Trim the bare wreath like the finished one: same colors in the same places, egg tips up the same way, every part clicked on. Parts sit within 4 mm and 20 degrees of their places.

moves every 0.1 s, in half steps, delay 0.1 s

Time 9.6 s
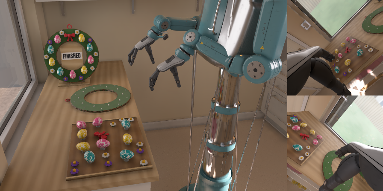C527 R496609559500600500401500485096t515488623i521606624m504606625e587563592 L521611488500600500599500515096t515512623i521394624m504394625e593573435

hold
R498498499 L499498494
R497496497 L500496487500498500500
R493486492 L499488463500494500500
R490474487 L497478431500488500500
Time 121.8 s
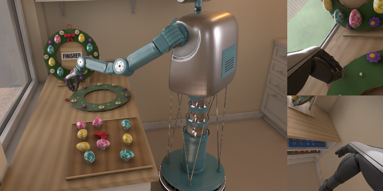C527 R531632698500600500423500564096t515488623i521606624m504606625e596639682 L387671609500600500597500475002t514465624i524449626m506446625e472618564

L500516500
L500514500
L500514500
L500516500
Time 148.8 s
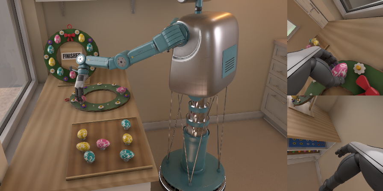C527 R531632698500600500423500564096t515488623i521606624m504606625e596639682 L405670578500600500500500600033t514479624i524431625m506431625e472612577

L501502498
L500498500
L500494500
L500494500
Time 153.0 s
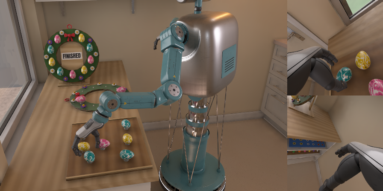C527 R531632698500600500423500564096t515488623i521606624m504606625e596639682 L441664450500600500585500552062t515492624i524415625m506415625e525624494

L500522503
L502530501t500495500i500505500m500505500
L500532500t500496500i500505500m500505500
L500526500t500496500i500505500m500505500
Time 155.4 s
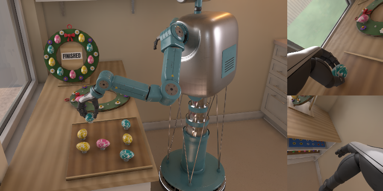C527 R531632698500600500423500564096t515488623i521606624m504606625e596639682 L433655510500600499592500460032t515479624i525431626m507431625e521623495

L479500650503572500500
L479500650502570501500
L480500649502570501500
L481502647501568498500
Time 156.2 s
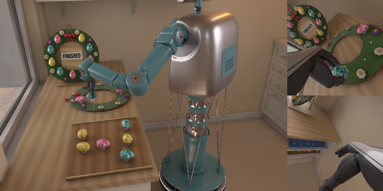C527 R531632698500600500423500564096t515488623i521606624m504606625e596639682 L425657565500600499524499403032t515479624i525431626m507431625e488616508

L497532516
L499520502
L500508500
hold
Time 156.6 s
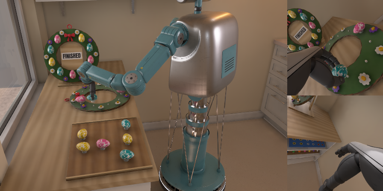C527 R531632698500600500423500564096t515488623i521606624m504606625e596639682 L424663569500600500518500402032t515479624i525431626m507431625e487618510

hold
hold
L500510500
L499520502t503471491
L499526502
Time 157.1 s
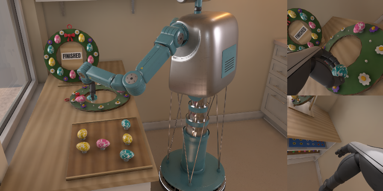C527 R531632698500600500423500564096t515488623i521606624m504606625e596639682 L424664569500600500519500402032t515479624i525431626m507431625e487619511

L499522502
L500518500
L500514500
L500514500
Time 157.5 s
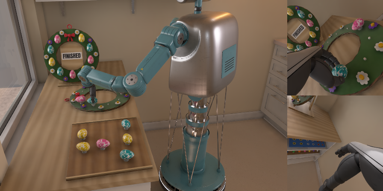C527 R531632698500600500423500564096t515488623i521606624m504606625e596639682 L424668569500600500518500402032t515479624i525431626m507431625e488620512

L500516500
L500514500
L500518500
L500520500
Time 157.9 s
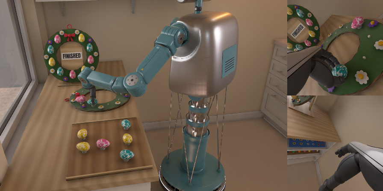C527 R531632698500600500423500564096t515488623i521606624m504606625e596639682 L424670569499600500519500402032t515479624i525431626m507432625e488621512

L501516498
L501510498
L501502498
L503496500
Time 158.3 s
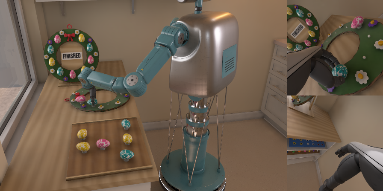C527 R531632698500600500423500564096t515488623i521606624m504606625e596639682 L424670569500600500519500402032t516479624i525431626m507432625e488621512

L502492501
hold
hold
hold
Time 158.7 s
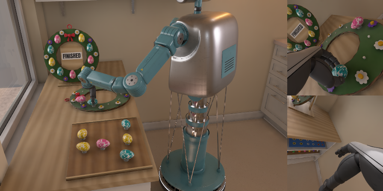C527 R531632698500600500423500564096t515488623i521606624m504606625e596639682 L424669569500600500519500402032t515479624i525431626m507432625e488621512

hold
L500500500t503477494i498511497m499510497
L500502500t501492499i499504499m500503499
L500502500t500501500i500499500m500499500
L500498500t500501500i500499500
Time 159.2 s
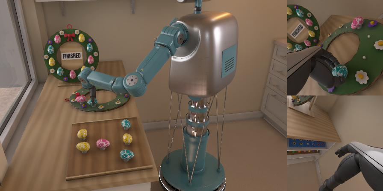C527 R531632698500600500423500564096t515488623i521606624m504606625e596639682 L424670569500600500519500402034t516480624i524431626m507431626e488621512

L501488498t500501500i500498500m500498500
L503474493500502500500t500502500i500498500m500498500
L515462476500510500500t500505500i500494500m500494500
L529462454500518500500t500509500i500489500m500489500
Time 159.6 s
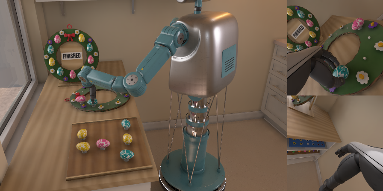C527 R531632698500600500423500564096t515488623i521606624m504606625e596639682 L425666568500600500517500402039t515482625i525428626m507429626e488619509

L549474421500528500500t500510500i499487500m500487500
L563490394500538497500t500506500e547484445
L573498379500544497500
L577502374498546499500
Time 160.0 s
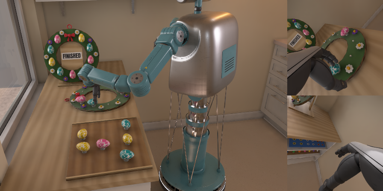C527 R531632698500600500423500564096t515488623i521606624m504606625e596639682 L435661551500600500495500400061t515492625i524415626m507416626e497615498

L578502373500548500500
L576500371498548499500
L577502370498548499500e547472461
L577502370498548499500e545454457
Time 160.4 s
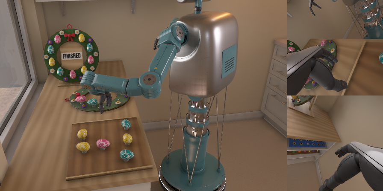C527 R531632698500600500423500564096t515488623i521606624m504606625e596639682 L453661521499600500459500409062t515492625i524414626m507415626e509611490

L579502371500548497500e544440456
L579502371498548499500e540448463
L577502374498546499500e540462473
L571502380497542497500
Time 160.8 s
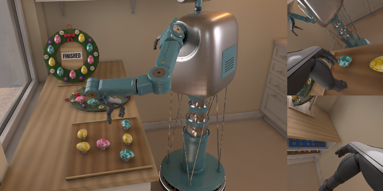C527 R531632698500600500423500564096t515488623i521606624m504606625e596639682 L467661499499600501434500425062t515492625i524414626m507415626e518601482

L558504403497534497500
L541508433498526499500
L523514462498514499500
L510516485
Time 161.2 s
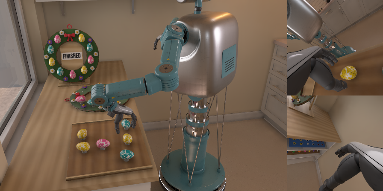C527 R531632698500600500423500564096t515488623i521606624m504606625e596639682 L478662481500600501419500442062t515492625i524414626m507415626e522598481

L503510497
L500504500
hold
hold
L500512500t500493500i500504500m500505500
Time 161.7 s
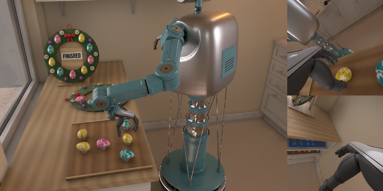C527 R531632698500600500423500564096t515488623i521606624m504606625e596639682 L479664480500600500418500442062t515492625i524414626m507415626e522599481

L500522500
L500530500i500504500m500505500
L500530500t500496500i500504500m500506500
L499524502t500496500i500505500m500506500
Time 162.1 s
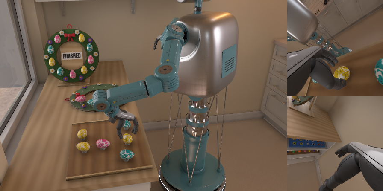C527 R531632698500600500423500564096t515488623i521606624m504606625e596639682 L479668480500600500419500442051t515485625i524419626m507420626e521601482

L502516501i500505500m500506500
L502508501t500496500i500505500m500506500
L500504500t500496500i500506500m500506500
Lt500496500i500506500m500506500
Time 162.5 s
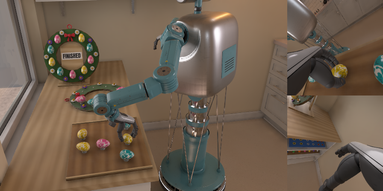C527 R531632698500600500423500564096t515488623i521606624m504606625e596639682 L479671481500600500419500442040t516481625i524425626m507428626e521601482

Lt500501500i500506500m500501500
Li500506500m500500499
L500498500t499498500i500502500m500503499
L500484500t500486498i500505499m499507498
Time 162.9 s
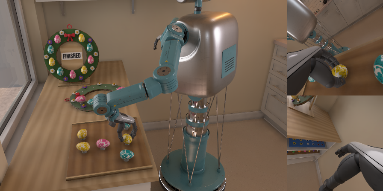C527 R531632698500600500423500564096t515488623i521606624m504606625e596639682 L479671481500600500419500442038t515483625i524431626m507429626e520601482

L498468506500498500500t502475494i499509497m499512496
L493448525500490500500t503472492i499512496m499513495
L484434549500480500500i498512496
L471438580500468500500t502472492i498514496m500516495e506500499
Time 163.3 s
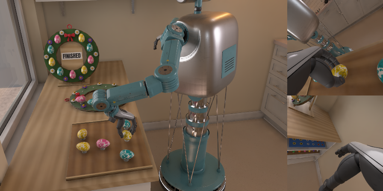C527 R531632698500600500423500564096t515488623i521606624m504606625e596639682 L478663484500600500421500438033t516479624i524431625m506430625e523600481

L461454608500456500500t502470491i498515496m500516494e496512505
L455474626501448498500e491524511
L452490631503444500500e489530514
L451500633502444501500e485530516
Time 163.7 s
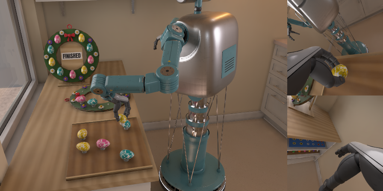C527 R531632698500600500423500564096t515488623i521606624m504606625e596639682 L469655506500600499445499417033t516479624i524432625m507431625e521603483

L453502634502444501500e482526516
L453500634502444501500
L451500633502444501500
L451500633503444503500
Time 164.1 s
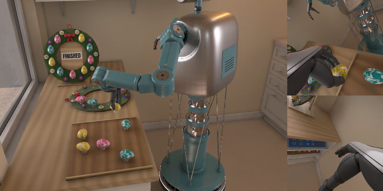C527 R531632698500600500423500564096t515488623i521606624m504606625e596639682 L460655533501600499481499402033t516479624i524432625m507431625e515608486

L451502633503444503500
L452502631502446501500
L456504624502450501500
L465514598503460503500e441492525
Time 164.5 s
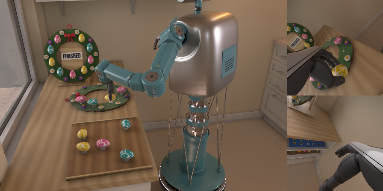C527 R531632698500600500423500564096t515488623i521606624m504606625e596639682 L449655563501600499524498403033t516479624i524432625m507431625e503608491

L474528569503470503500
L485536537502484501500
L493536515
L497524503
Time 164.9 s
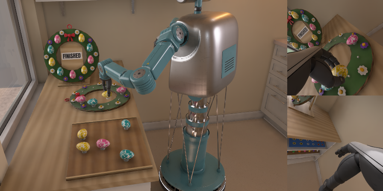C527 R531632698500600500423500564096t515488623i521606624m504606625e596639682 L445661573501600500537499407033t516479624i524432625m507431625e497609495

hold
hold
hold
L498510499
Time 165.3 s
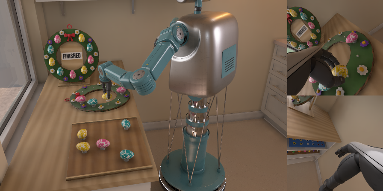C527 R531632698500600500423500564096t515488623i521606624m504606625e596639682 L445663573500600500537500407033t516479624i524432625m507431625e497610495

L500520500
L499526502
L499524502
L500518500
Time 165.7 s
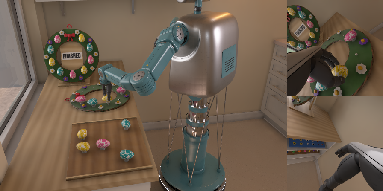C527 R531632698500600500423500564096t515488623i521606624m504606625e596639682 L445667573500600500537500407033t516479624i524432625m507431625e498611496

L500514500
L500514500500498500500
L500514500
L500516500
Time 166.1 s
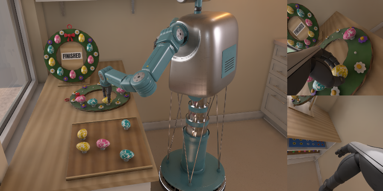C527 R531632698500600500423500564096t515488623i521606624m504606625e596639682 L445670573500600500537500407033t516479624i524432625m507431625e498613496

L500518497
L500518497
L500516497
L500508497
L500502497
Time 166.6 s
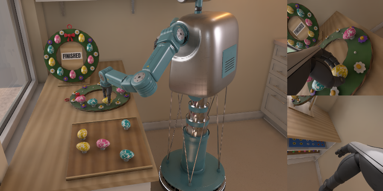C527 R531632698500600500423500564096t515488623i521606624m504606625e596639682 L445670573500600500537500407033t516480624i524432625m507431625e498613496

L498496499
L498492499
hold
hold
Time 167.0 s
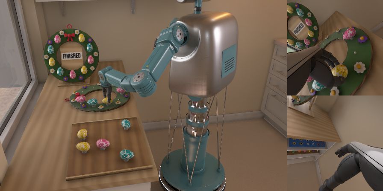C527 R531632698500600500423500564096t515488623i521606624m504606625e596639682 L445669573500600500537500407033t516479624i524432625m507431625e498612496

hold
L500498500t501484497i499507498m499508498
L500502500t501500500i500501500m500501500
Lt500501500i500499500m500499500
L501498498t500501500i500498500m500498500
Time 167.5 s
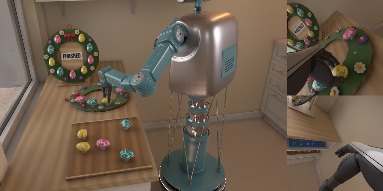C527 R531632698500600500423500564096t515488623i521606624m504606625e596639682 L445670573500600500537500407036t516481625i525431626m507430626e498613496

L501488498t500501500i500498500m500498500
L504474495500498500500t500502500i500497500m500498500
L513462477500488500500t500506500i500491500m500492500
L524460455500474500500t499511500i499487500m500487500
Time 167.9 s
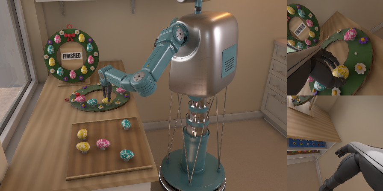C527 R531632698500600500423500564096t515488623i521606624m504606625e596639682 L445666572500600500539500408041t516483625i525428626m507427626e500610494

L539474423500456500500t499510500i499487500m500487500
L549490398500442500500m500492499
L556500380500432500500
L558500375498428499500
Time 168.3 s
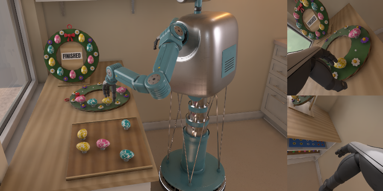C527 R531632698500600500423500564096t515488623i521606624m504606625e596639682 L454661555500600501567501426065t515493625i524414626m507414625e526614487

L561502371498428499500
L561502374497428500500e659514536
L560502379500430500500e644528563
L556502386500434500500e618522567
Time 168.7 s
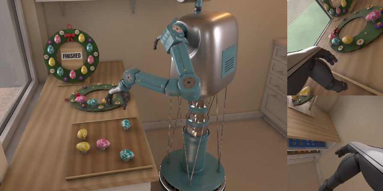C527 R531632698500600500423500564096t515488623i521606624m504606625e596639682 L466661529500600500595500468066t515494625i524413626m507413625e559617494

L545506410498448499500e582510551
L532508436498462499500
L516514467500480500500
L507516488500492500500
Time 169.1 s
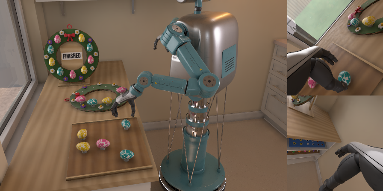C527 R531632698500600500423500564096t515488623i521606624m504606625e596639682 L475662512500600500600500502066t515494625i524413626m507413625e571618502

L501512498
hold
hold
L499500502
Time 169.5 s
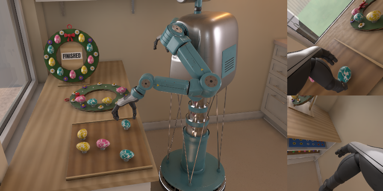C527 R531632698500600500423500564096t515488623i521606624m504606625e596639682 L475664511500600500600500503066t515494625i524413626m507413625e571618503

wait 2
L500510500t500498500i500502500m500503501
L500522503t500496500i500504500m500505501
L500530503m500505500
L499530502t500496500i500504500m500506500
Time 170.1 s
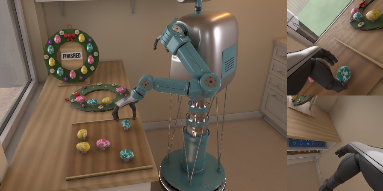C527 R531632698500600500423500564096t515488623i521606624m504606625e596639682 L475667512500600500600500503060t515492625i524416626m507417626e571620504

L500524500t500497500i500504500m500506500
L500516500t500497500i500504500m500505500
Lt500497500i500505500m500506500
Lt500496500i500505500m500506500
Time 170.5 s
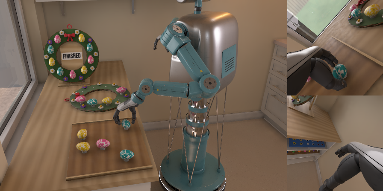C527 R531632698500600500423500564096t515488623i521606624m504606625e596639682 L475671512500600500600500503051t515488625i524421626m507423626e571621505

Lt500496500i500506500m500506500
Lt500496500i500506500m500506500
Lt500495500i500506500m500506500
L500498500t500495500i500506500m500506500
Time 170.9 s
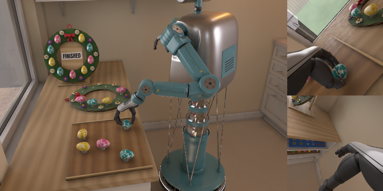C527 R531632698500600500423500564096t515488623i521606624m504606625e596639682 L475671512500600500600500503040t515484625i524428626m507431626e571621505

L500484500t500495499i500503499m500503499
L499468504500504500500t501483497i499507498m499507497
L497448523500516500500t502473493i499512496m499511494
L491434546500532500500t503470492i498514496m499513494
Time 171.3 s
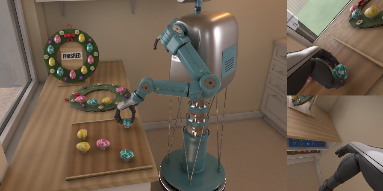C527 R531632698500600500423500564096t515488623i521606624m504606625e596639682 L475667513500600500600500501036t515483624i524430625m506433626e570618502

L484440580500554500500t503469491i498515496m500515494e452476451
L481454606500572500500t502477495i499512498m500511497e430510469
L478474622500582500500t502479496i499511498e410532481
L476490628501586498500t502476494i498513497m499512495e385522474
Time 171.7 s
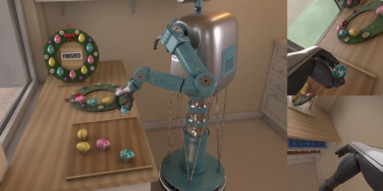C527 R531632698500600500423500564096t515488623i521606624m504606625e596639682 L472656530500600500592500461035t515481624i524430626m507433626e557619495

L476500628501588498500t503473493i498514496m499514494e362502467
L476502628501590498500t503470492i498515496m499515494e345494475
L475500629503590500500
L476500628502586501500
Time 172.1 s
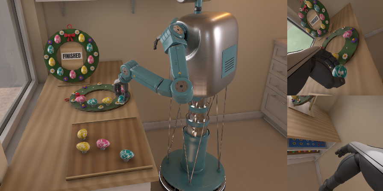C527 R531632698500600500423500564096t515488623i521606624m504606625e596639682 L467655557500600500550499414034t515482624i524431626m506433625e526618490

L478500616502578501500
L481500603501570498500
L482508586501560498500e381478555
L484522567502548501500e421504559
